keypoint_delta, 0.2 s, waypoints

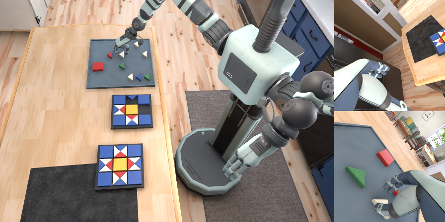R -175 970 1045, 0 100 -1, -98 -1 -21, 31, tips 13 18 105, 20 61 105, 5 61 105, -8 34 55. L 245 606 258, 0 100 -1, 82 0 57, 81, tips 13 10 103, 18 -89 104, 3 -89 105, -11 -90 102. Base. Camera 1021, 7 82 56, 100 -8 0

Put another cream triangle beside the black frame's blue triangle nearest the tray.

R495503520500500494498500505t500500500i500500500m500501500r500500500 L500500499500501501500501501 B500500500
